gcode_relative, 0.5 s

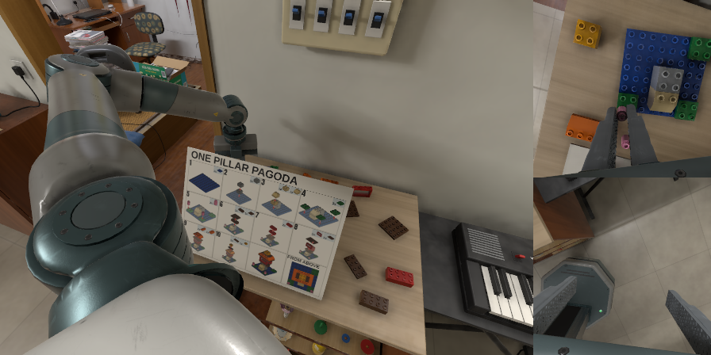R 431 -293 1105, 0 0 -100, 0 -100 0, 128. L 409 621 849, 0 0 -100, 84 -54 0, 14. Base. Head 52 45. Camera 102 66 1476, 43 56 -71, 79 -61 0

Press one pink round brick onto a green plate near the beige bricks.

T1 G91 G1 X0.5 Y0.2 Z-0.1
T2 G91 G1 X0.0 Y-0.4 Z-2.2 A0.0 B0.0 C0.0 S0.5
